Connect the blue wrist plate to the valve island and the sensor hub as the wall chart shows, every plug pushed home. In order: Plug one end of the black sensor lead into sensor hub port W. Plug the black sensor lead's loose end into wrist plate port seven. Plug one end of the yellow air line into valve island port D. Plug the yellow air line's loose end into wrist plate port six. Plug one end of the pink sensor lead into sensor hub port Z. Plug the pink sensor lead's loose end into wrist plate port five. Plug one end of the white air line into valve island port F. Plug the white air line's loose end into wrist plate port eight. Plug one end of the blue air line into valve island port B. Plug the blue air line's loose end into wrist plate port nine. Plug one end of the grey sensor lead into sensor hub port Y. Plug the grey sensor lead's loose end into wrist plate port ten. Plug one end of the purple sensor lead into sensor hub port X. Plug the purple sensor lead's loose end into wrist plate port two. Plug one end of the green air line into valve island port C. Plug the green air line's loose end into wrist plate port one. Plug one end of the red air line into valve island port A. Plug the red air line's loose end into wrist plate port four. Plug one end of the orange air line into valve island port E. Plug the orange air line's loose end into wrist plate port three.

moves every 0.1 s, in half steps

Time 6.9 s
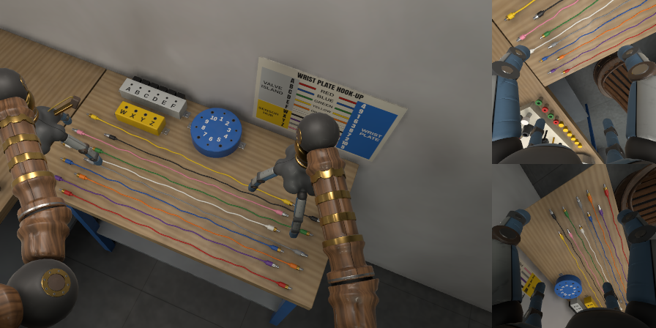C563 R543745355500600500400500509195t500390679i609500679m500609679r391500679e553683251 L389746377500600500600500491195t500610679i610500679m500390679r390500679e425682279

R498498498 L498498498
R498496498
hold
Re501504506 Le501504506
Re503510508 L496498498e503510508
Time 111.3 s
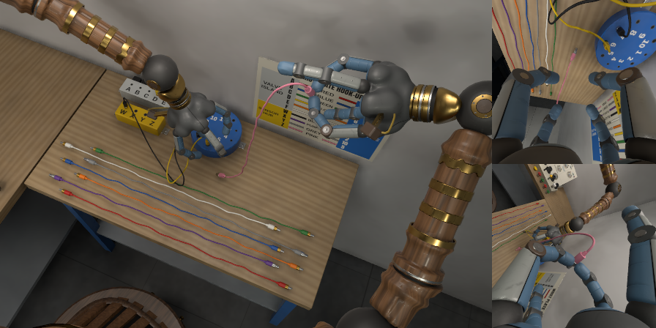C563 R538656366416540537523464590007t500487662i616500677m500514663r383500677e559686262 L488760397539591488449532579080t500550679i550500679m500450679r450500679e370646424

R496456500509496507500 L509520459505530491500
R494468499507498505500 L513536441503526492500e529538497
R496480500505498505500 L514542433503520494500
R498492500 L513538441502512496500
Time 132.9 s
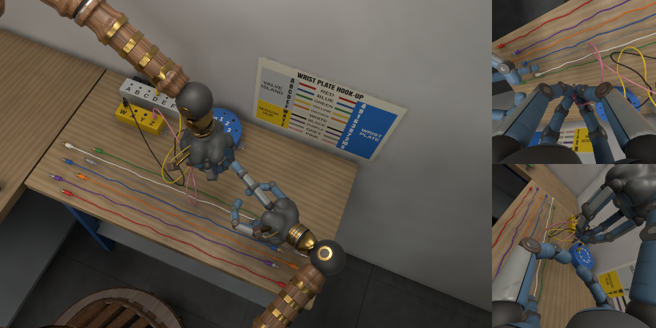C563 R510761359429527565568499574019t500480661i645501658m500519661r359500662e490760238 L491760378513599491401513494008t500515679i514500679m500487679r486500680e398634415

R525514493483492474500t500499502i501500499m500502502r495500496 L487508545500492504500t500488494i485500491m500517490r518500489
R521512494481492472500e568468490 L491508545502490504500
R519512496481494470500e565468494 L495506546504488504500
R521512494481494470500i501500499 L499504544504488504500
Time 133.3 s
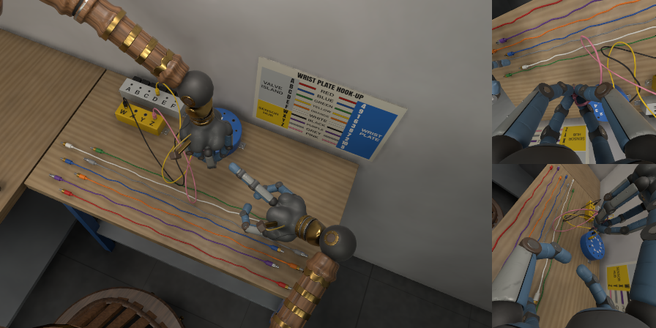C563 R517766357435553554561495579021t500480663i646500658m500520662r355500659e504754235 L489763389510599492401509486008t500515679i514500679m500487679r486500680e396636416

R521512494481492472500 L503504545503488506500e510510497
R521512496481492472500r498500498 L505504547503488506500e519508494
R520512498481494470500 L507504545503488506500
R518512498481494470500 L505504543503488506500
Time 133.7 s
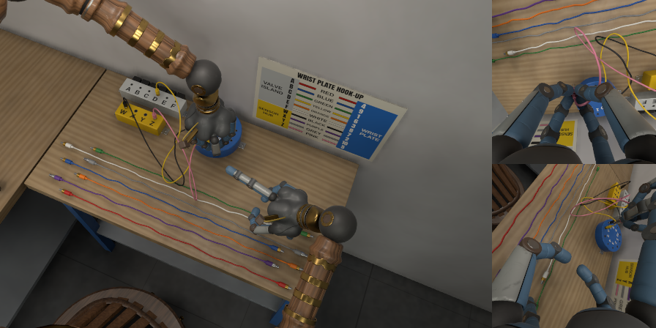C563 R522770356446573542555494583021t500480663i646500657m500520662r356500659e515747236 L490764400506600495403505477008t500515679i514500679m500487679r486500680e398638415

R519512496481494472500 L505506543504486504500
R517514496481494472500r497500497 L505512543504488504500
R516514498481492470500 L505518541504490504500
R519512496481492470500 L504524537504490504500e523528493
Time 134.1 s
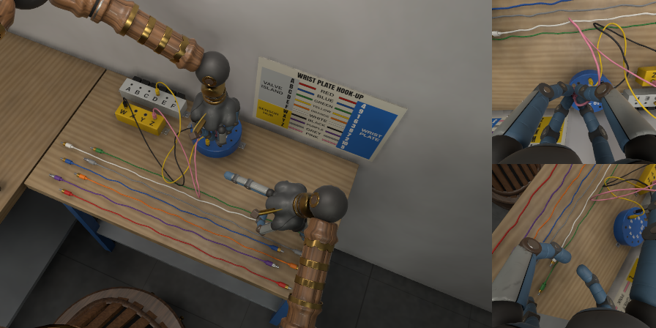C563 R528774355462589527549494587021t500480663i646500657m500520663r356500660e524740239 L492767410502600497405501468008t500515679i514500679m500487679r486500680e401642415

R519512496481494472500e544464523 L504530531504492502500t500487493i483500490m500518489r519500489e525528491
R519514496481494472500e541462527 L503534527504494502500e523534493
R519516496481492470500 L502538520502494502500e521538492
R516520498481492470500 L500544514t500488493i484500491m500517490r518500489
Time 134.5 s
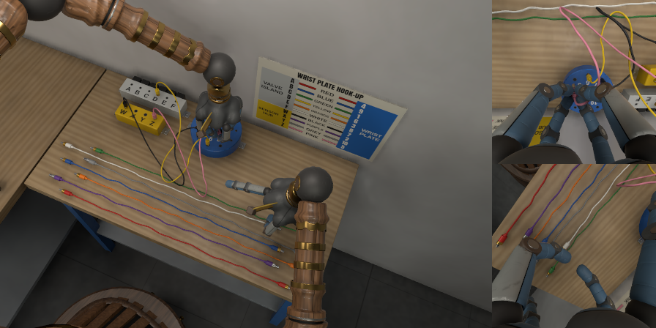C563 R533778353482598512543497590021t500480663i646500657m500520663r356500660e533733244 L493775416499600498407499463008t500515679i514500679m500487679r486500680e405648413

R516538498483494472500 L501540510
R512568497487496476500 L499532506
R508578499490496485500 L498522502t500487493i483500490m500518489r519500488
R502570498495498493500e492506513 L498514500
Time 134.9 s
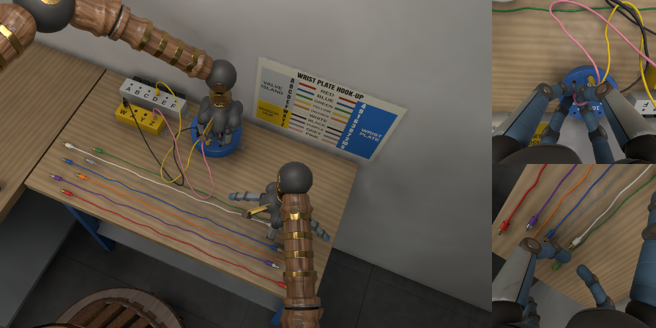C563 R537789353498600501540500592021t500480663i646500657m500520663r356500660e533732248 L494783418499600498407499463008t500515679i514500679m500487679r486500680e406655413

R498552498 L498508500e504526498
R496536498 Le498520500
R496520500502500498500
hold
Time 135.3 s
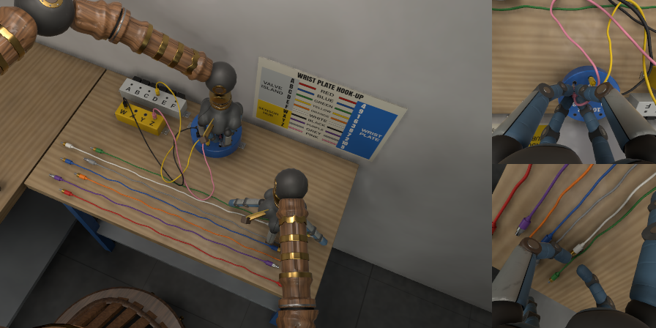C563 R538801353500600500539500592021t500480663i646500657m500520663r356500660e531734248 L494785418499600499407499463008t500515679i514500679m500487679r486500680e406657413

hold
hold
hold
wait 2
R496520498 L496508498504500500500
